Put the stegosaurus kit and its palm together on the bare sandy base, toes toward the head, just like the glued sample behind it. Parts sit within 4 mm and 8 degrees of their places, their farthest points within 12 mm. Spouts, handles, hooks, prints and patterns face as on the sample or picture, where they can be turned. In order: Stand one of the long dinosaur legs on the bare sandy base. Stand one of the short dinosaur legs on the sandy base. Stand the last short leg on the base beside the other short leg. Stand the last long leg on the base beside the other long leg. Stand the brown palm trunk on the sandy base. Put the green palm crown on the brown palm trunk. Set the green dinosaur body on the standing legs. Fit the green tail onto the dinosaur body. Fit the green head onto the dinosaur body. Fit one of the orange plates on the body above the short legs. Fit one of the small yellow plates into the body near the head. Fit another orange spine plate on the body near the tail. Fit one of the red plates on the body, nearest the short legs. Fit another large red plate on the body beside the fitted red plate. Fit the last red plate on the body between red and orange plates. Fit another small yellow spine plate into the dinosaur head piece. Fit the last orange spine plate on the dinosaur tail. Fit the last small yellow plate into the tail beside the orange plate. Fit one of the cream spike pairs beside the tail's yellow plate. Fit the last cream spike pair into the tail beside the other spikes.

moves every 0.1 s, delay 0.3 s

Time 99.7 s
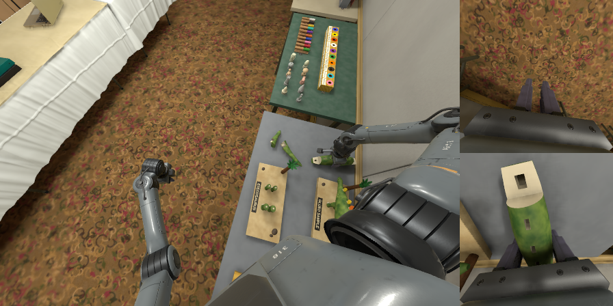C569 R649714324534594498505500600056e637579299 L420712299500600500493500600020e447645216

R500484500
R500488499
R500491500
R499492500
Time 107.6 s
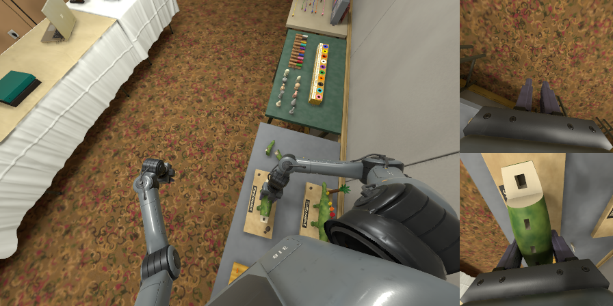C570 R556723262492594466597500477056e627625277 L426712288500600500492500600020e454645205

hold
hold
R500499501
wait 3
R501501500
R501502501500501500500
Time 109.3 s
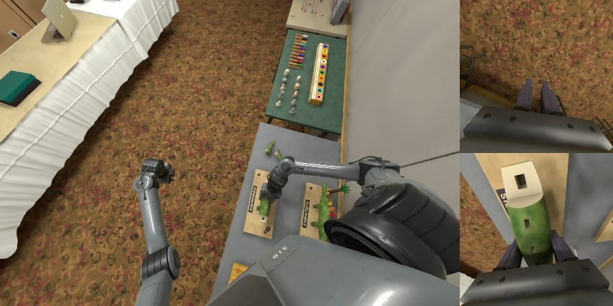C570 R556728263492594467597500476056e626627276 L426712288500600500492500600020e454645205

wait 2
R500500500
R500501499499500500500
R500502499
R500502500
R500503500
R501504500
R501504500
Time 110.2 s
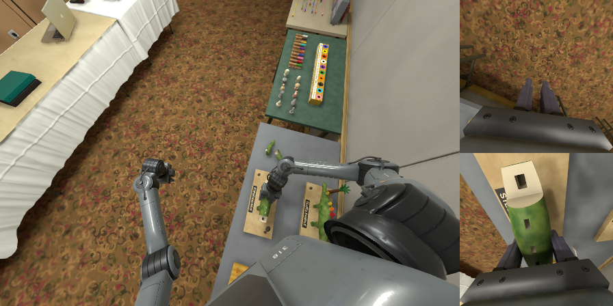C570 R556728262492594466597500477056e626627276 L426712288500600500492500600020e454645205

hold
hold
hold
R500502500
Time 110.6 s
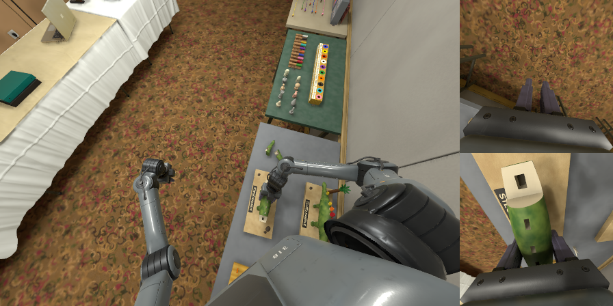C570 R556730262492593465597500476056e625628275 L426712288500600500492500600020e454645205

R500503500
R500503500
R500503500
R501504500
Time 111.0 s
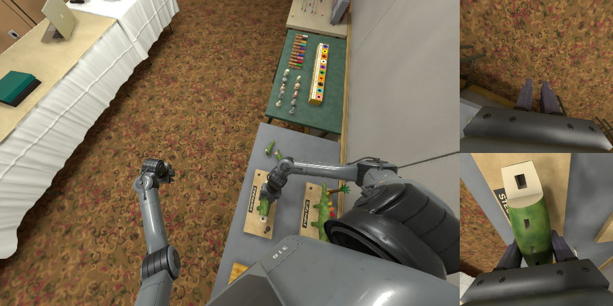C570 R556730262492593465597500477056e625628275 L426712288500600500492500600020e454645205

R501505499
R501505499
hold
hold
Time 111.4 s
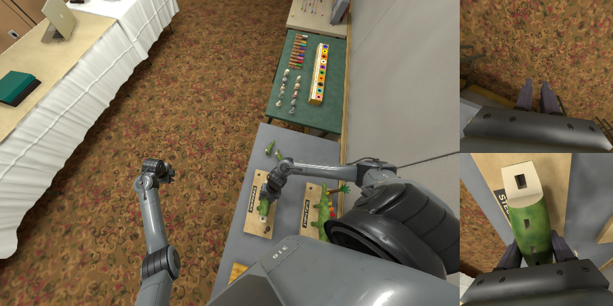C570 R556731262492594466597500477056e625628275 L426712288500600500492500600020e454645205

R501504500
R501503500500500500512
R500501500
R500500500
hold
R500499501
R500495501
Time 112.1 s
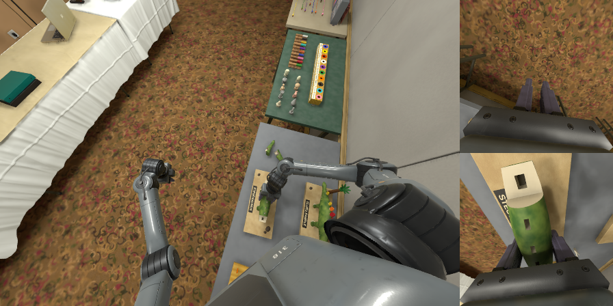C570 R556731262492594466597500477063e625628275 L426712288500600500492500600020e454645205

R500489500
R500481500
R500474500
R500470500
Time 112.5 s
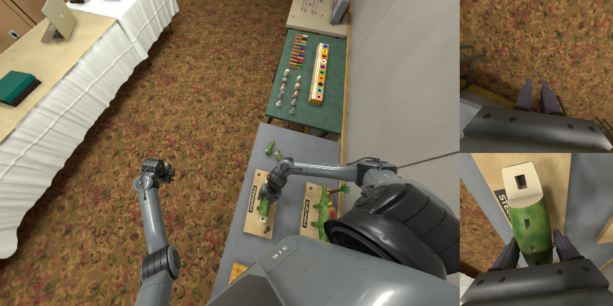C570 R556730263492594466597500476068e625628275 L426712288500600500492500600020e454645205

R500469500500500500483
R500472500
R500477501
R502482504500498500500
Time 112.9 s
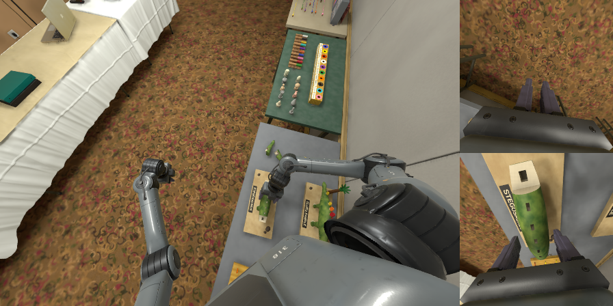C570 R556719263492594466597500477068e628623278 L426712288500600500492500600020e454645205

R506486510501496500500
R511490518503494501500
R516494527504491502500
R521497536506487502500
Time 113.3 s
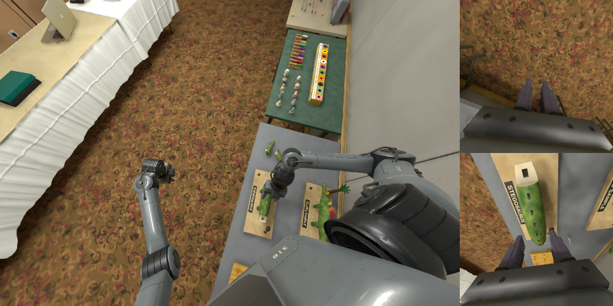C570 R556709263492594467597500478051e630618282 L426712288500600500492500600020e454645205

R524500543507485503500
R527501546508484503500
R528501547508483502500
R527501547508483501500
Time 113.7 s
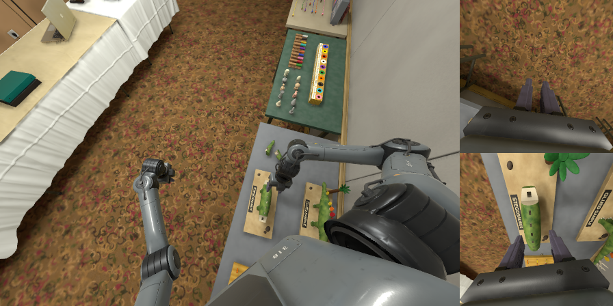C570 R563705275494596472600504492051e634610286 L426712288500600500492500600020e454645205

R527501547508483501500
R527501547508483501500
R527502547507483501500
R526503546507484500500
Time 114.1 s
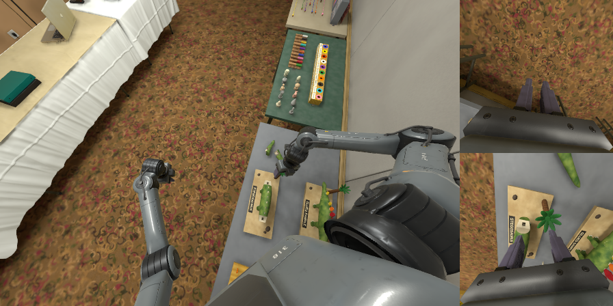C570 R574706296497598482598506518051e637599290 L426712288500600500492500600020e454645205

R525504543507485499500
R521510535506487499500
R516516527504490500500
R509524517503493500500
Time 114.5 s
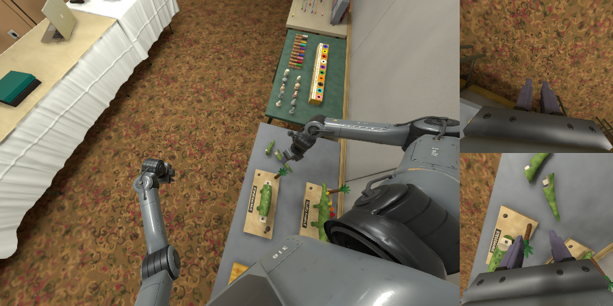C570 R586707317499600493590504543051e638593292 L426712288500600500492500600020e454645205

R505530509502496499500
R502534503
R501536500
R500537500
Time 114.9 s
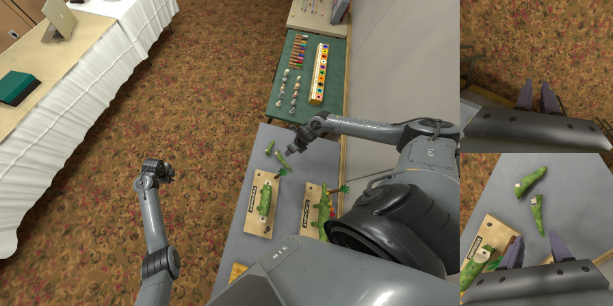C570 R593714329500600499582501557051e636597292 L426712288500600500492500600020e454645205

R499536500
R499532500
R500527500
R500519500
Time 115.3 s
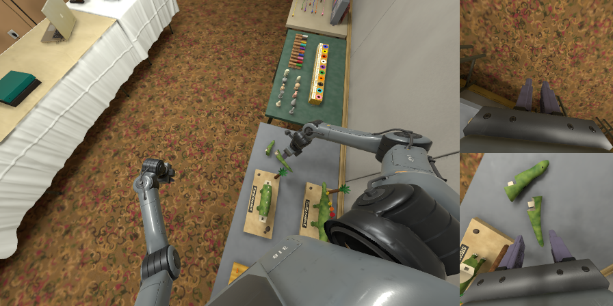C570 R594730330500600499582500558051e631610290 L426712288500600500492500600020e454645205

R500511500
R501505500
hold
hold
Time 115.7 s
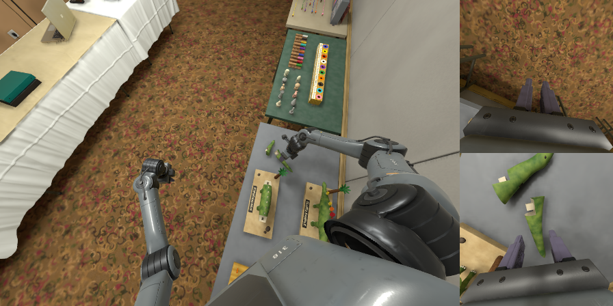C570 R594742330500600500582500558051e625618289 L426712288500600500492500600020e454645205

R500504500
R500509500
R500516500
R500521500
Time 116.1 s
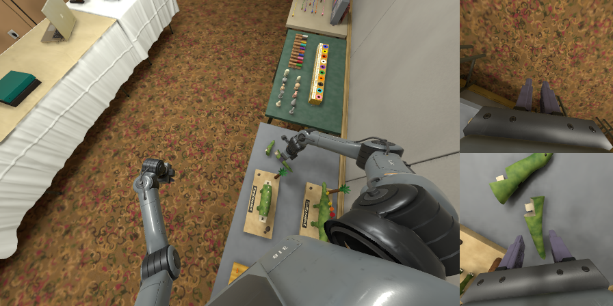C570 R594743330501600500582500558051e624619288 L426712288500600500492500600020e454645205

R500522499
R500519499501500501500
R501513500
R502508500500500500500 L500500500
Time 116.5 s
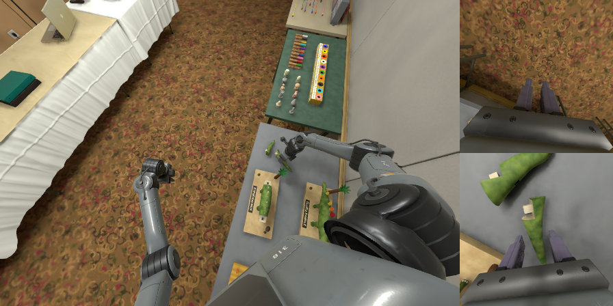C570 R594749330500600500582500558051e620624288 L426712288500600500492500600020e454645205

R500503500
hold
R500500500500500500460
R501500500500500500460
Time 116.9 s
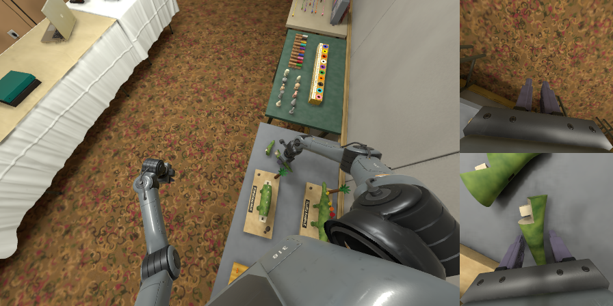C570 R594756330500600500582500558051e615628288 L426712288500600500492500600020e454645205

R500500500500500500460
hold
R500500500500500500460
hold
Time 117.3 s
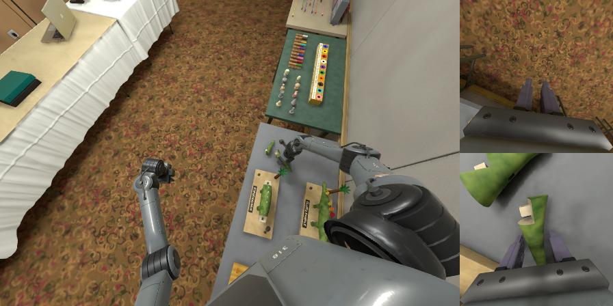C570 R594756330500600500582500558048e615628288 L426712288500600500492500600020e454645205

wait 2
R500498500
R500494500e505498497
R500488501
R501482500
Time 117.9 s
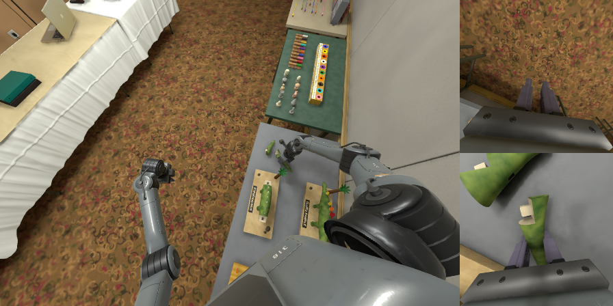C570 R594756330500600500582500558030e615628288 L426712288500600500492500600020e454645206

R500472500
R500463500
R500457500
R500453500
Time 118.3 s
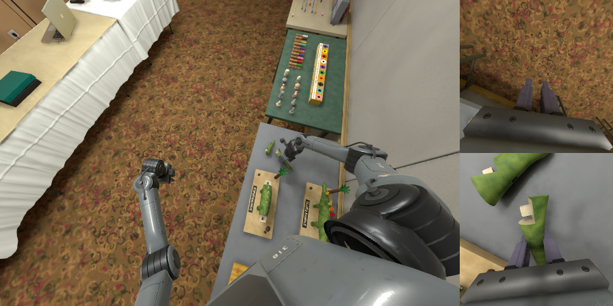C570 R594751330500600500582500558030e619625287 L426712288500600500492500600020e454645206

R501452500
R500452500
R498455500499501501500
R496460499499503501500
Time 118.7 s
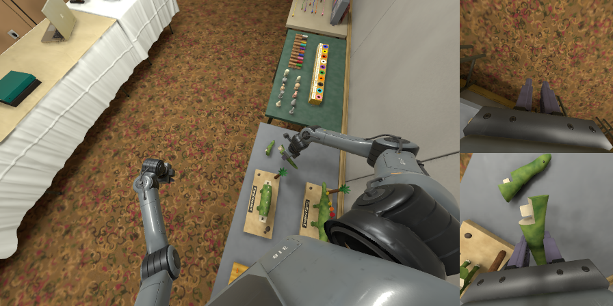C570 R594733330500600500582500558030e630612289 L426712288500600500492500600020e454645206

R492468497499506502500
R488477495498509504500
R483485495497512506500
R480492494497514507500
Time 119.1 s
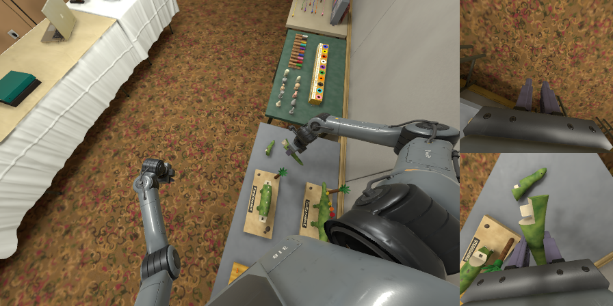C570 R593713330499600500583501556030e637596292 L426712288500600500492500600020e454645205

R478496493497516507500
R477498493497517507500 L501500500500500500536
R476498493497517508500 L503500500502502500500
R476498493497517508500 L507500500504504500500
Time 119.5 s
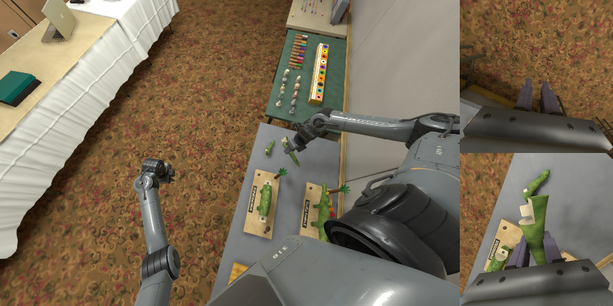C570 R586705327491600497591509541030e638591292 L426712288500600500492500600020e454645205

R477498494498517507500e502505495 L514500499507507500500
R476498493498516507500 L520499500511510499500
R477498493497516508500 L524499499512513499500
R476498494497517508500 L524498500513513499500
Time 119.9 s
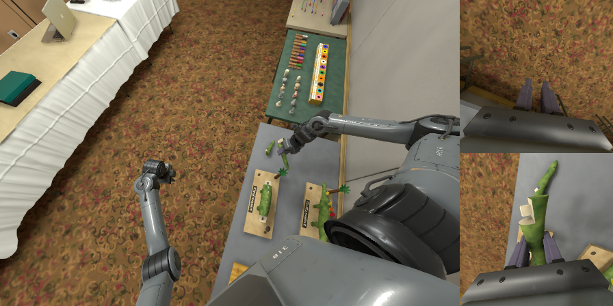C570 R576704324479598496597521515030e639592291 L427712288500600503495497600027e455646204

R477498494495517507500 L525498501513513499500
R477498493494516508500 L525499499513513499500
R477498492493515508500 L525498499514513499500
R477497492492514507500 L526498499514513499500
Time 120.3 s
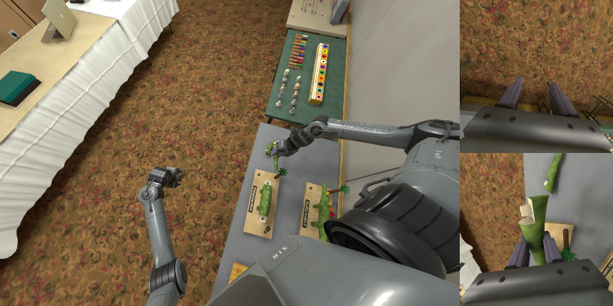C570 R566703321468595499594532489030e640594289 L437712289503598521512479597056e460651194

R476497493491514507500 L525498499513513500500
R476497494491515508500 L525498500513512501500e500503475
R477497493491515508500 L525498500514511503500e500502472
R478497493492515507500 L525498499515510504500
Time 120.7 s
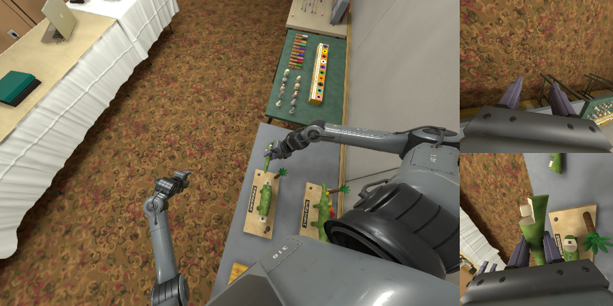C570 R555702318457590498584539463030e639599287 L448711288510592539531460586056e462653183

R477497493492515507500 L524497499515510505500
R476498493491514508500 L524496499515510505500
R476497494491514508500 L525497499515510504500
R477497494491515508500 L525497499515510504500
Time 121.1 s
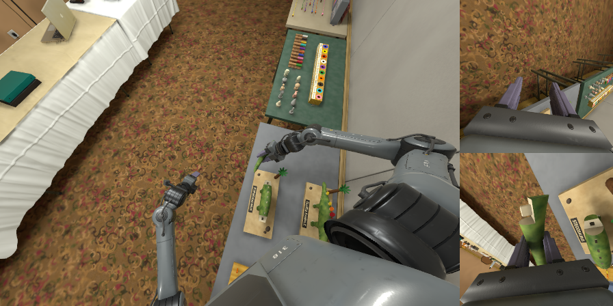C570 R545701315446584497568541440030e638605284 L460710288514582555547445569056e461654171

R478497493491514507500 L524496499515510505500
R478497493489513507500 L525496498515509505500e505499485
R477497493488512508500 L525496498516508506500e507499487
R477497493487511508500 L526497498516508506500e507499489
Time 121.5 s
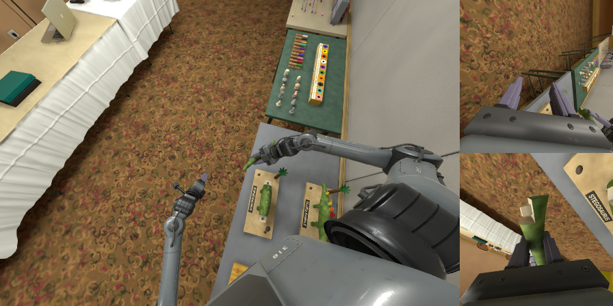C570 R535700311436577499548538421030e637612279 L471708288518569570560436547056e460653162

R477497492487510508500 L524497498516507507500
R477496493487510508500 L524496499516505508500
R477496493487511507500 L524496498516504508500
R478497494487511507500 L525496498516504508500
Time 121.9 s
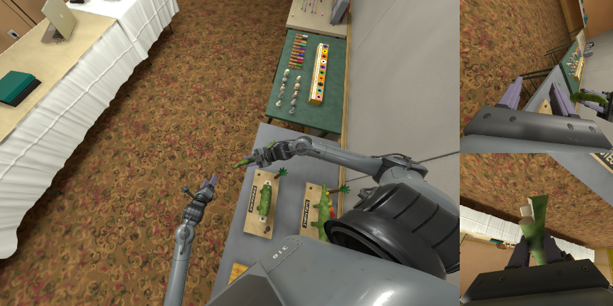C570 R525699308428569498528527408030e634620274 L482707287523553582571434523056e462653156

R477497493487510508500 L524496497516504508500
R478497493487510508500 L524496497515505508500
R479497494487510507500 L522496497514504508500
R482497495489509506500 L520496498513503507500
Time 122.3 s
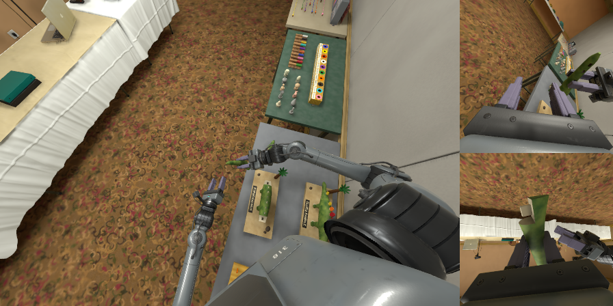C570 R514697305420560497510509401030e629628269 L492705287523535591581441502056e466652154

R485497496491507505500 L517497498511503505500
R489498496493506504500 L513498499508503504500
R492499498496504503500 L508499500505502503500
R496499498497502502500 L505499500503501502500
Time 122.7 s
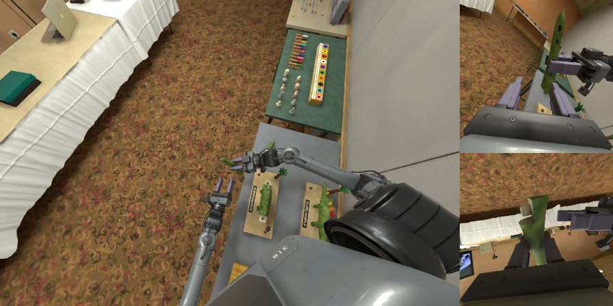C570 R505696302414551499495490401030e624634264 L503703285526517595587453485056e468653155

R498499499 L502500499
R499500500 L501500500501500500500
hold
hold
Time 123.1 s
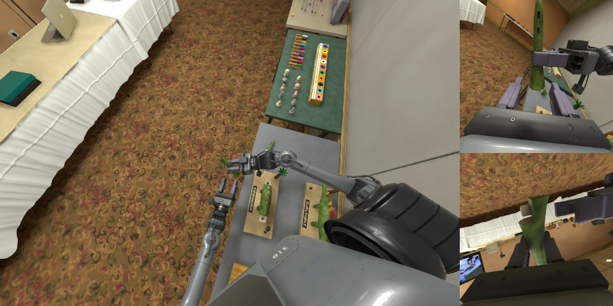C570 R502695301412547501489482402030e622637261 L507702285528510595588459479056e469653157

hold
L501500504
L503500509
L506501516
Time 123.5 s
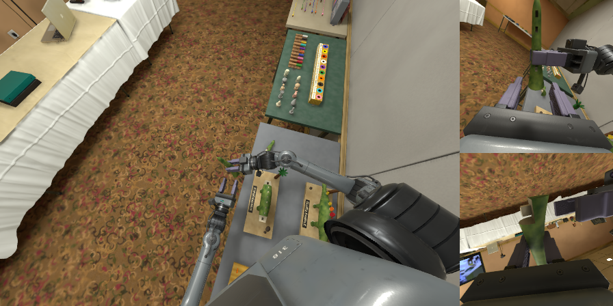C570 R501695301412547501489481402030e621637261 L507702285528509596588459478056e469653157

L508502521
L508501522
L507501519501500499500
L505501513
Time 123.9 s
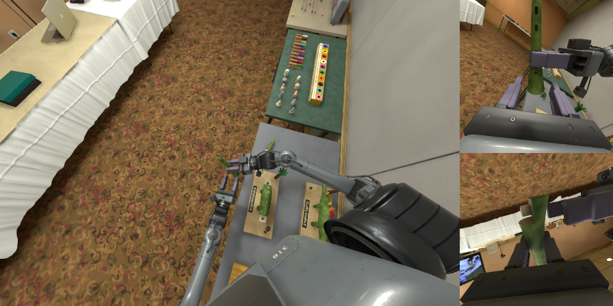C570 R501695301412547501489481402030e621637261 L509703290528509596588459478056e470654160

L503501508500500500500
hold
hold
L499500500500500500460
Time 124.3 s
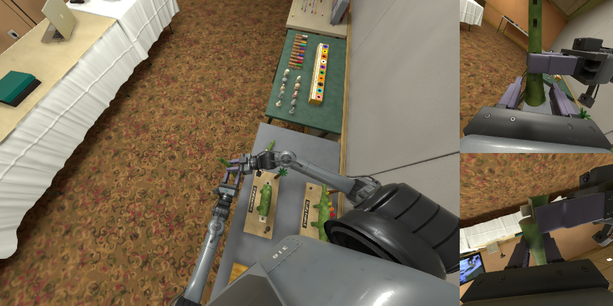C570 R501695301412547501489481402030e621637261 L511703298528508596588458478056e473654169

L499500500500500500460
L500500500500500500460
hold
hold
L500500500500500500460
